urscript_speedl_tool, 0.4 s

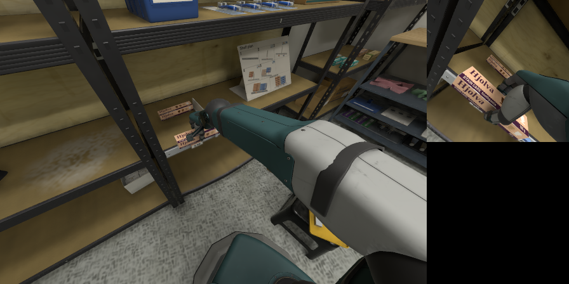R -63 416 415, -4 99 13, -48 -13 87, 40, tips 15 18 125, 21 72 126, 4 73 125. Base. Head 35 49. Camera 1129, 0 75 66, 100 0 0

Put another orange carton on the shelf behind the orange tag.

speedl(in_tool([0.008, 0.206, 0.063, 0.00, -0.03, -0.06]), a=5)
rq_move(188)
set_thumb([0.000, 0.000, 0.000])
set_index([0.000, 0.000, 0.000])
set_middle([0.000, 0.000, 0.000])
set_base([0.000, 0.000, -0.002])
set_head([0.00, 0.00])
